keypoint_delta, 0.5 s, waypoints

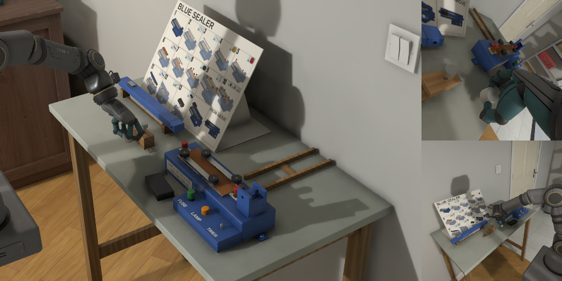R -219 957 1502, 0 100 0, 77 0 -63, 12, tips 13 22 91, 22 54 92, 5 38 53. Base. Camera 1018, 0 54 84, 100 0 0

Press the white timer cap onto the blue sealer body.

R578471394510501493491501507t505516493i495484491m500500500
